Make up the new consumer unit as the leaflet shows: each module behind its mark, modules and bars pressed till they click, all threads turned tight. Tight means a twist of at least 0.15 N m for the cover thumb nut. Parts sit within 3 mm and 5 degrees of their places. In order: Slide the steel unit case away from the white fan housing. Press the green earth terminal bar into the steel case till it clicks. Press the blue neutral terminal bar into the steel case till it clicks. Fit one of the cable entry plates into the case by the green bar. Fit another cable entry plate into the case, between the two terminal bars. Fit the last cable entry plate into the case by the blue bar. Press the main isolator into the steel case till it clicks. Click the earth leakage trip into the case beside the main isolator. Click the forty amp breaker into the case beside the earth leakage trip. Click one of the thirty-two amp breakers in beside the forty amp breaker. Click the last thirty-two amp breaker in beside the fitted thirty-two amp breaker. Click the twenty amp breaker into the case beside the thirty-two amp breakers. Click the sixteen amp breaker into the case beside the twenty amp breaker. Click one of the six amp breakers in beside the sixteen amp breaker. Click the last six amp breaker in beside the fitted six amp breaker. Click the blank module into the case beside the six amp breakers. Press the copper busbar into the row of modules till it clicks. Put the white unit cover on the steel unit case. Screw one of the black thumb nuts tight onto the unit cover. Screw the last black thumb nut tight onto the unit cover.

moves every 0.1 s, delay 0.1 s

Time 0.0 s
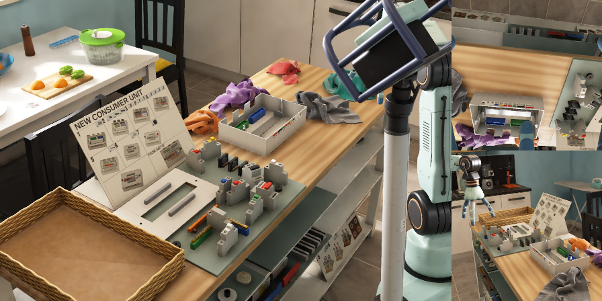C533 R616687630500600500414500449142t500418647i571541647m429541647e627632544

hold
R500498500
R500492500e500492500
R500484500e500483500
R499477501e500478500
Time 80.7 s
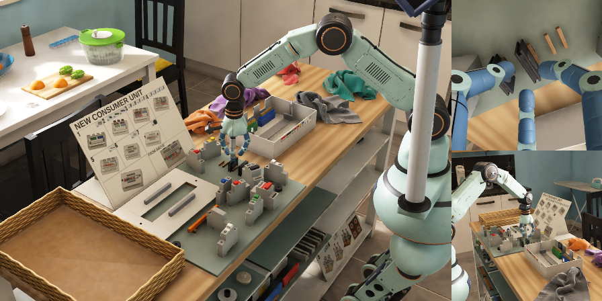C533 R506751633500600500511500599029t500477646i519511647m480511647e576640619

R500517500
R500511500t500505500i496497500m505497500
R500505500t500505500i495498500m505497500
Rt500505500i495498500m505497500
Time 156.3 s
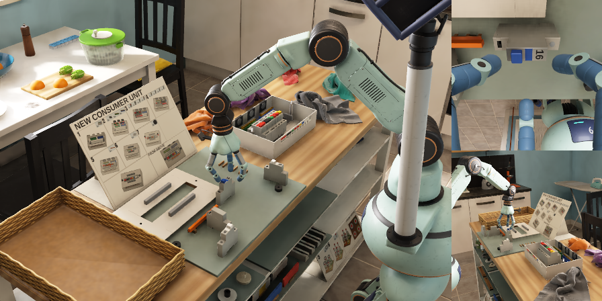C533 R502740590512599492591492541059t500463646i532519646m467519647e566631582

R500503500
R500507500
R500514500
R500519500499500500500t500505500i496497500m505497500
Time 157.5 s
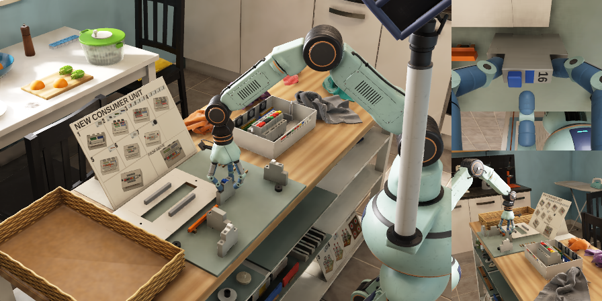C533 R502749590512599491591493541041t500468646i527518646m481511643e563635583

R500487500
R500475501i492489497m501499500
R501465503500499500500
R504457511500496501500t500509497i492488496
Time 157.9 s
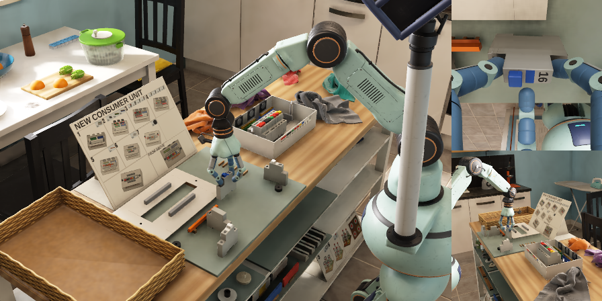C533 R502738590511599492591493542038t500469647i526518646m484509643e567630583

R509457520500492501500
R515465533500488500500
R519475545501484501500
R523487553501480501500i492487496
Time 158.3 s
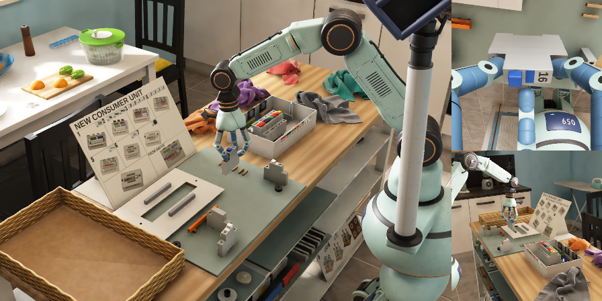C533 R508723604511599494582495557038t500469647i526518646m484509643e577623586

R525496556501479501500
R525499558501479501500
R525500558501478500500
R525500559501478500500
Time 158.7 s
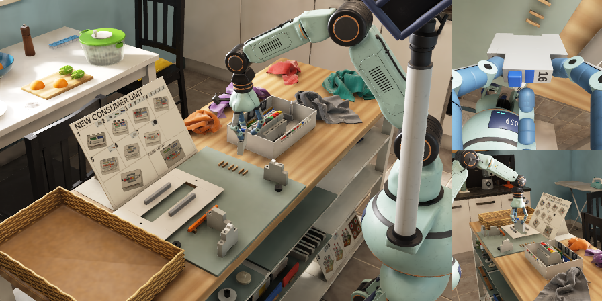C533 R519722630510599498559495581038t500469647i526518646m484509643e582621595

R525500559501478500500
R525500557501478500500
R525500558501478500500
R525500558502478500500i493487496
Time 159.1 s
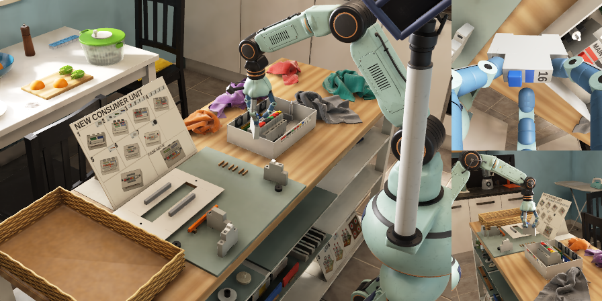C533 R531722655510599502529495595038t500469647i526518646m484509643e586623604

R526500559502478499500
R526500558501478499500
R525500557501478499500
R524500557502478499500
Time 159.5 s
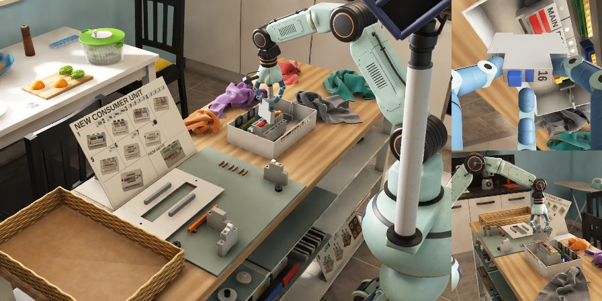C533 R543722682510599506496494600038t500468647i527517647m484509643e589628615

R524501556502479499500
R522503551502481498500
R519506543502484498500
R512508528501489499500
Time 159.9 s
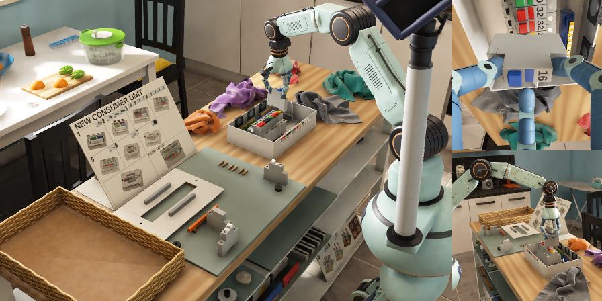C533 R553723704509599511467493594038t500468647i527517647m484509643e591636626

R505508513501494500500
R501505504
hold
hold
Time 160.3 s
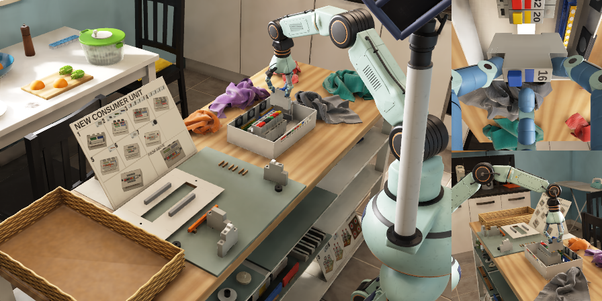C533 R554725707509599512462492592038t500468647i527517647m484509643e591638629

hold
R499502499
R499506498
R500514498
R500520499501500500500
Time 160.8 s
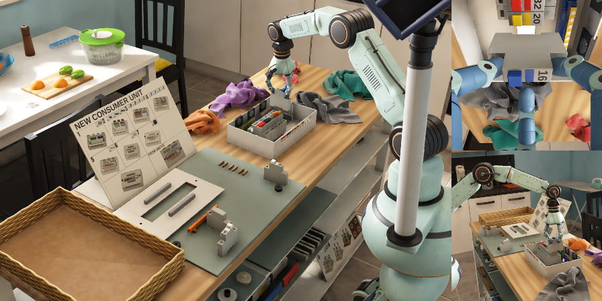C533 R554727707509599512463492592038t500468647i527517647m484509643e591639629

R499524499
R499524499
R500522499
R500519499
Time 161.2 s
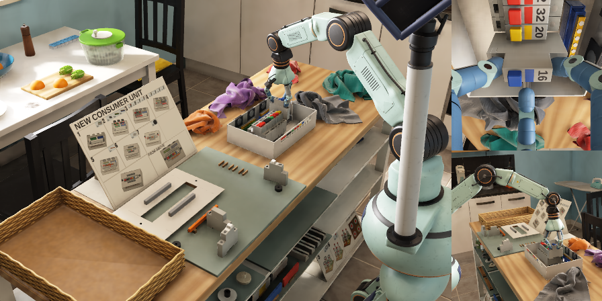C533 R554738707509599513463492592038t500468647i527517647m484509643e589642631

R500517499
R500516499
R500513500
R500509500
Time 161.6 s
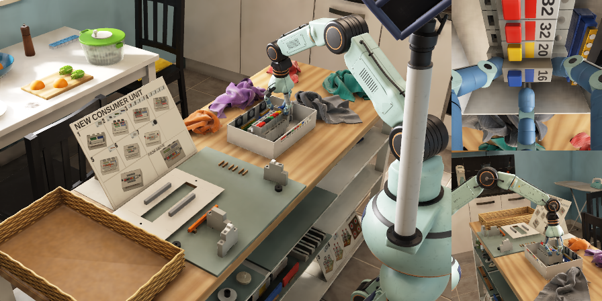C533 R554746706509599513463491592038t500468647i527517647m484509643e588645632

R501508500
R501510499
R500511499
R500511500
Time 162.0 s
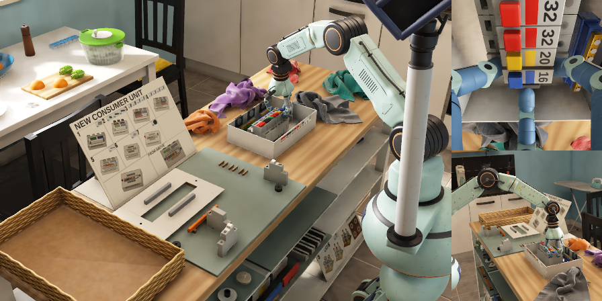C533 R554748706508599513462491592038t500469646i527517646m484509643e588645633

R501510500
R501511500i489491497
R500510500500500499500
hold
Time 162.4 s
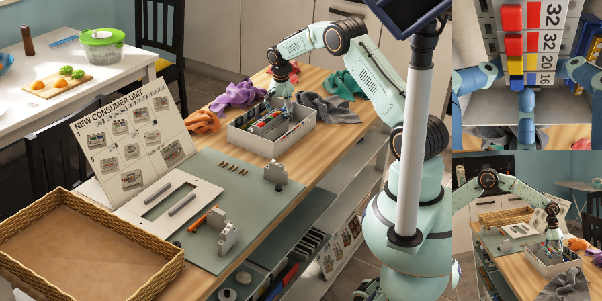C533 R554748706508599513462491592037t500471645i527519646m484509643e588646633

R500510501
hold
Rt500505499i492492498
R500505501t500502500i497497500
R500498501t500499500i501500500m499501500
R500484500t500497500i503501500m497502500
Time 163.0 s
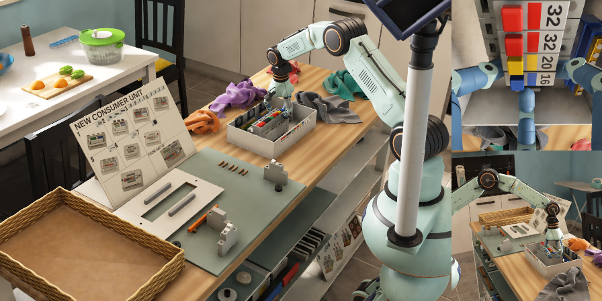C533 R554748706509599512462492592038t500470646i527520646m484509643e588645633

R500469498500499500500t500495500i504502500m495503501
R498460487498496500500t500493500i506501500m488507502
R496462475497492500500t500495501i503499501m487507503
R494475459495485501500t500498501m490506503
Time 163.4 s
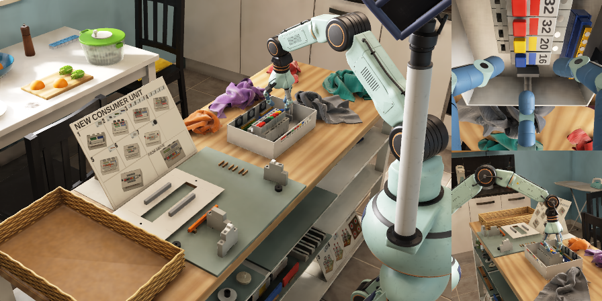C533 R553735702508599511458493590052t500463646i532521646m476514644e590636626

R493489446493481502500i500498500m494504501
R491496440492479503500m497502501
R491499439492478503500
R491500440492478504500
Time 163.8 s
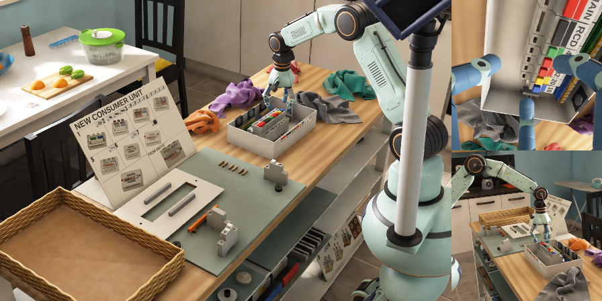C533 R549730678502600504434499575059t500462647i532519646m468518647e593624613

R491500439492478504500
R491500438493478505500
R491501438493478506500
R491501439493479506500
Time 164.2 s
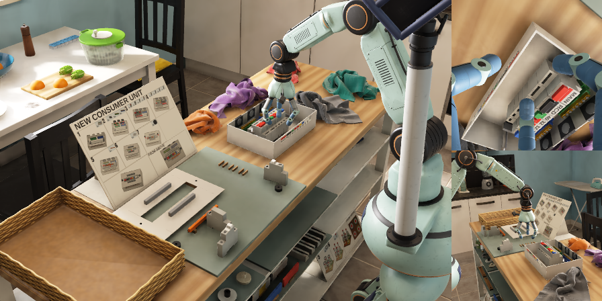C533 R545730651496600494413499549059t500462647i532519646m468519647e596616602

R490501439494478506500
R491502440494479507500
R491505443494480507500
R493514453496483506500
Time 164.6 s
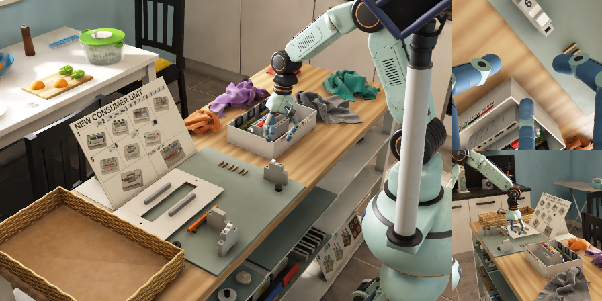C533 R541730625490598484402493519059t500462647i532519646m468519647e598612593

R495521466497488505500
R497520482497494503500
R499514494
R500507499500499501500
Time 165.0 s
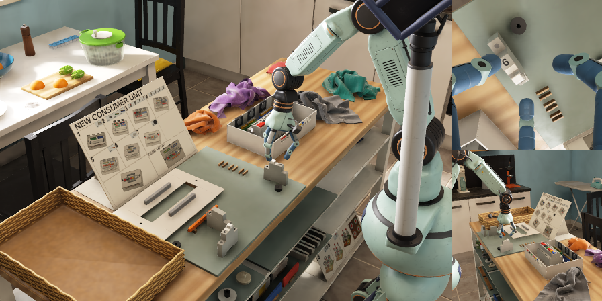C533 R538738612487597479401488505059t500462647i532519646m468519647e595614593

hold
R500500500500500500500
hold
R500501500
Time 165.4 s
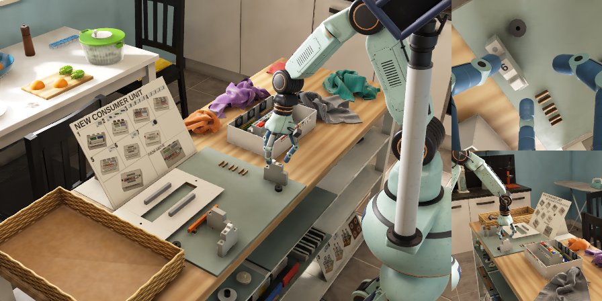C533 R539739612487597479401487504059t500462647i532519646m468519647e595614593

R500504500
R500507499
R500514499
R501519500t500506500i495497500m506497500
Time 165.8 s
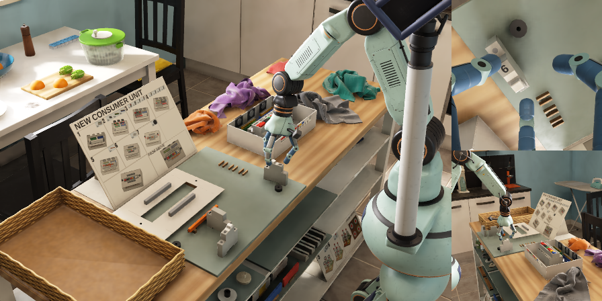C533 R538742612487597479401487504059t500462647i532519646m468519647e593615594

R501516500t500512500i490494500m511494500
R500511500t500512500i490494500m511494500
R500506500t500501499m501498499
Rt500503498i499499499m504493497
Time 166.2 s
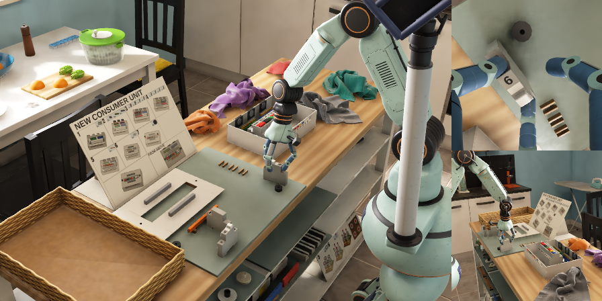C533 R539748612487597479401487504044t500469648i523514647m474519648e590617596

Rt500506497i497498497m508489495
Rt500510497i494496496m511488495
R500500500
R500495500i497498499
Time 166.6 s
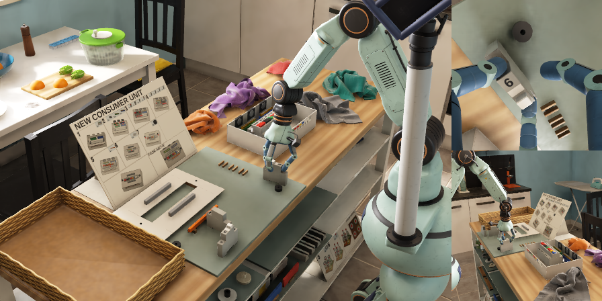C533 R539748612487597479401487504040t500469646i518511643m474518646e590617596

R500488500
R500477501500501500500m509488496
R501468503500503500500
R502461509500508498500
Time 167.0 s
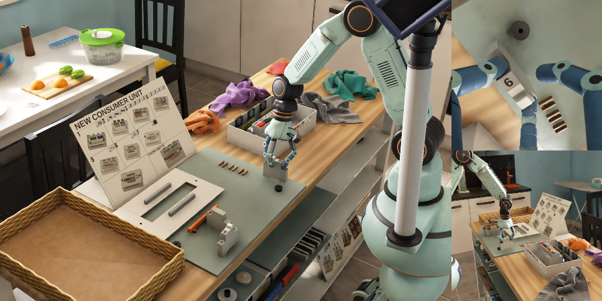C533 R539741612486597479401487505039t500469646i517510643m474518646e595613593

R502458516500515495500
R504464527500525492500
R506473537500534491500
R506483542501539490500m509487496
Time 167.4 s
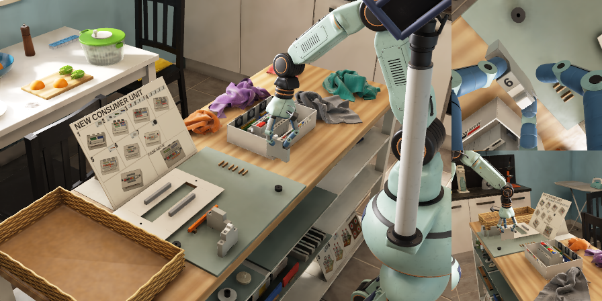C533 R541724622489598483406495535039t500469646i517510643m474518646e602610591

R506493542502540490500
R507498543503541491500
R507500542503540492500
R507500541504540493500m508486496
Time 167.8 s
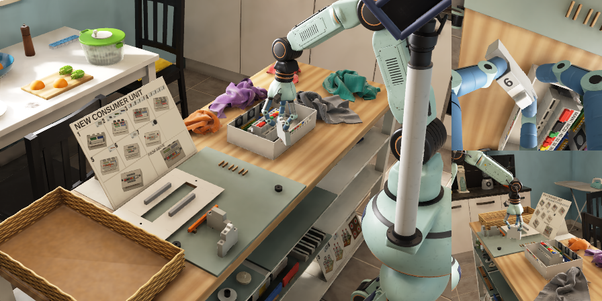C533 R544721641494599490443505582039t500469646i517510643m474518647e600613597

R507500542505541493500
R507500542505541494500
R507500543506541496500
R507500542507541497500
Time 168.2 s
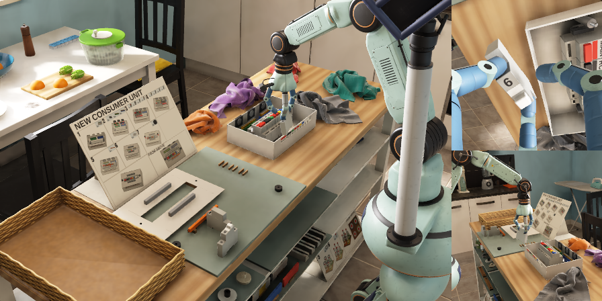C533 R547721660500600498503502600039t500469646i517510643m473517647e597617604

R506500541507540497500
R506501542508541498500
R507501542508541499500
R507500542509541500500
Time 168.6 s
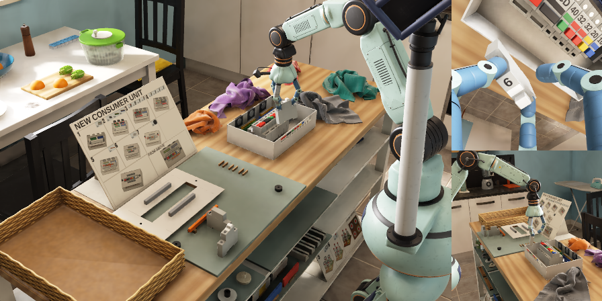C533 R551721679506600507561491579039t500468647i517510643m473517647e594623613

R507500542509540500500
R506500541510539501500
R506502541510539502500
R506504539510537503500
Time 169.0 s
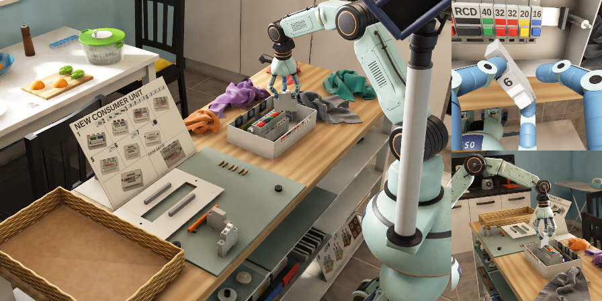C533 R554721697512598515595485528039t500468647i517510643m473517647e592631622

R506507534510532503500
R503508522507521502500
R501508510504510501500
R500505503
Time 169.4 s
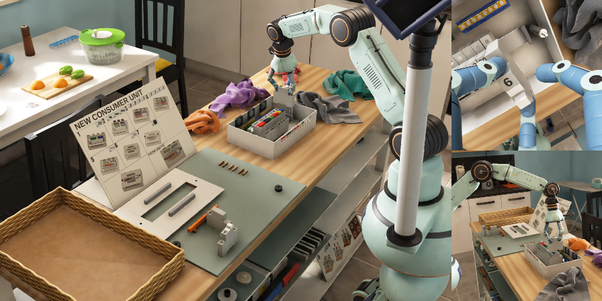C533 R557724710515597520598487486039t500468647i517510643m473517647e591637627

hold
hold
R499503500
R499507500500500500500
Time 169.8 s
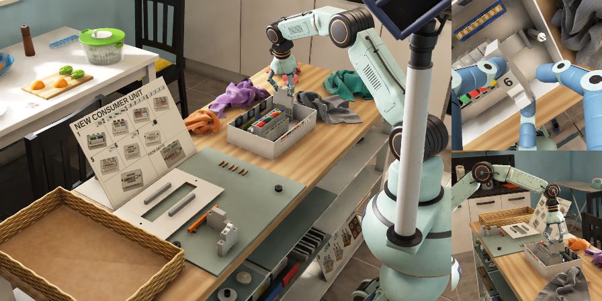C533 R557725710515597521598488484039t500468647i517510643m473517647e590637627

R499514500
R499520499
R499524499
R499524499
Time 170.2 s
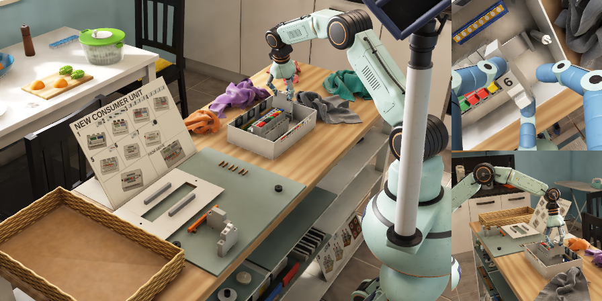C533 R556732710516597521598488484039t500468647i517510643m473517647e589640629

R499522499m508486495
R499519499
R500517499
R500517499
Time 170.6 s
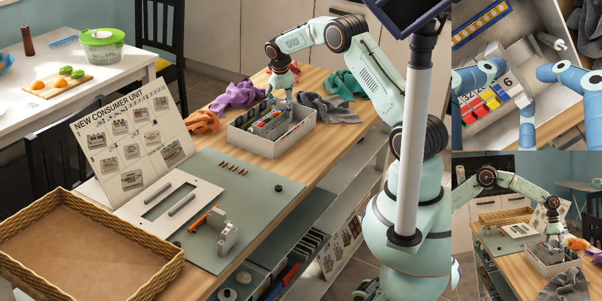C533 R556742710516597521598488484039t500468647i517510643m473517647e587644631

R500513500
R500509499
R500508499
R500510499
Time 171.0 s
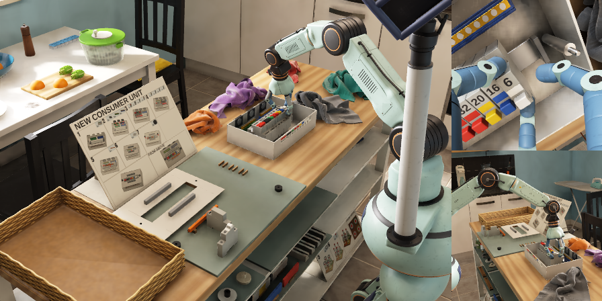C533 R556746710515597521598488484039t500468647i517510643m473517646e587645632

R500512499
R501512499
R501510500
R501510499m511491497
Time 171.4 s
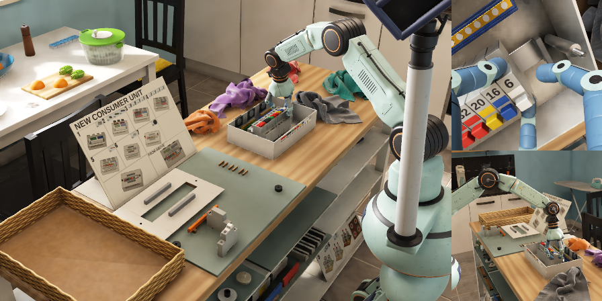C533 R556748710515597521598489484038t500469646i517510643m474518645e587646632

R501510499499500499500
hold
R502510499
hold
R502509499t500506499m508492498
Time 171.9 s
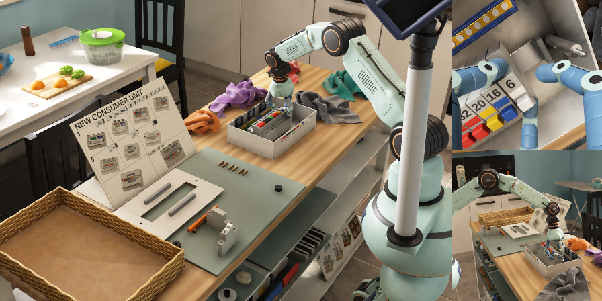C533 R556748710514597521598489484038t500470645i517510643m475519645e587646632

R502505499t500502500m503497500
R502498499t500499500i501501500m499500500
R501484498t500497500i503502500m497501500
R500469496t500496500i505503501m496503500
R495464483499495500500t500495500i511506502m493502500
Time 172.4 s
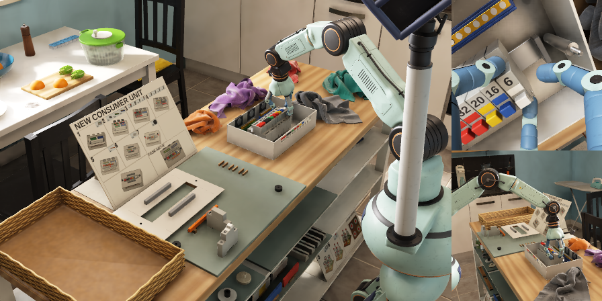C533 R556743709515597520598488484043t500466646i518511643m473520646e588642630

R490470468499491500500t500496501i512506503m496499501
R485482454498487500500i510505503m497498501
R482494445498485501500
R481499442498484501500i503502501
